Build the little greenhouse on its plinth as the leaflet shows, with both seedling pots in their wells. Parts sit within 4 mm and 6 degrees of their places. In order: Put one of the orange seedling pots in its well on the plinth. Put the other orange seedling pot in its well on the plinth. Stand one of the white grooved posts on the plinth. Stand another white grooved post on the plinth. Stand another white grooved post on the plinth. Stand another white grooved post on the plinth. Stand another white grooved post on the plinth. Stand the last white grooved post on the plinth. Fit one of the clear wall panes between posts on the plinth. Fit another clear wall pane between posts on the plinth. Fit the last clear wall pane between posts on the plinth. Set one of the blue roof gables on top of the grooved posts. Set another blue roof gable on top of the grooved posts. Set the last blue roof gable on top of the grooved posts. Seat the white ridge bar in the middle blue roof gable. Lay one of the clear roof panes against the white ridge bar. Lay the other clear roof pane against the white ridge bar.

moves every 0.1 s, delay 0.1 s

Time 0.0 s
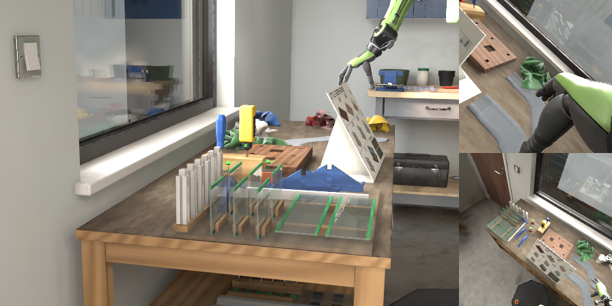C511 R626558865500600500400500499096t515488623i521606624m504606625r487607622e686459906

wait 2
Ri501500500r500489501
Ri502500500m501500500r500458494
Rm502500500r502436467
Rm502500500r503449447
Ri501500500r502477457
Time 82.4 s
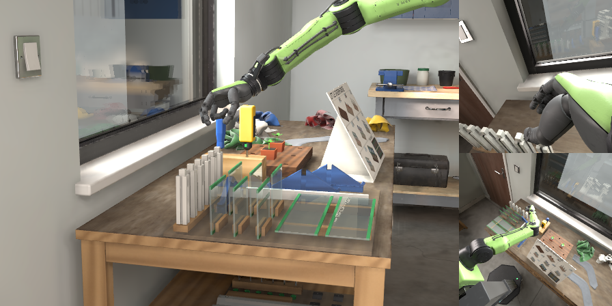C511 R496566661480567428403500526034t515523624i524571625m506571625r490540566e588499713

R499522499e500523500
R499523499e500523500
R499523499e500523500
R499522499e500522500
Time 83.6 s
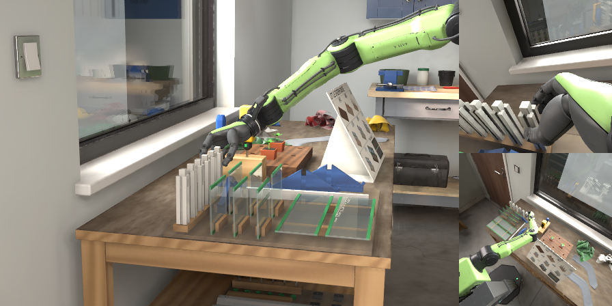C511 R495590660481567428403500526034t515523624i524571625m506571625r490540566e587522713

hold
hold
Rt500502500i500498500m500498500
Rt500504500i500495500m500496500
Rt500504500m500496500
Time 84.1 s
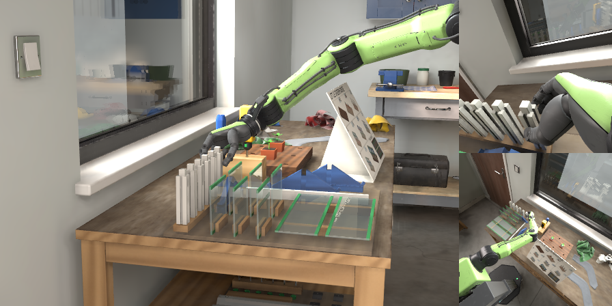C511 R496590660481567428403500526030t515524624i524569625m506570625r490540566e587522713

Rt500504500i500495500m500496500
Rt500504500i500495500m500496500
Ri500495500m500496500
Rt500499500i500499500m500496500
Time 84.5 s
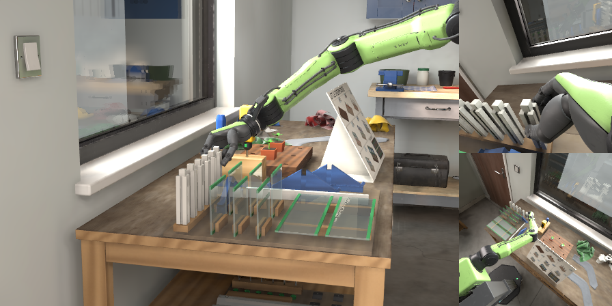C511 R496590660481567428403500526022t515528624i524564626m506565625r490540566e587522713

Rm500495500
Rt500504499i500497499m500499500
Rt501510498i499495499m500499499r500500498
Rt501512498i499495499r500500497
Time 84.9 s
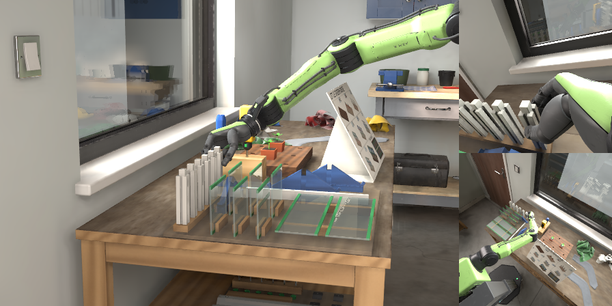C511 R496590660481567428403500526021t515527624i524562625m506563625r490540566e587522713

Rm500497499
Rt500509498i499494498m500496498r500500497
Rt500508498r500500497
hold
